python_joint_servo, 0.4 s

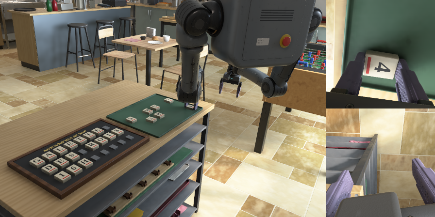R joints 11 1 -1 89 10 -96 32, 508 -265 58, 7 0 -100, -67 -74 -5, 94. L joints 14 -8 -31 77 12 -92 -33, 462 8 21, 0 0 -100, 80 61 0, 48. Torso joints 558. Base. Camera -928 718 688, 85 -33 -41, -34 -94 5
right.servo_j([0.187, 0.021, -0.009, 1.560, 0.177, -1.676, 0.566])
right.gripper.move(0.094)
left.servo_j([0.243, -0.139, -0.534, 1.339, 0.204, -1.614, -0.575])
left.gripper.move(0.048)
torso.move(0.558)
base.move(0.000, 0.000, 0.000)

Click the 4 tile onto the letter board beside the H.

left.servo_j([0.244, -0.134, -0.539, 1.362, 0.205, -1.636, -0.572])
left.gripper.move(0.042)
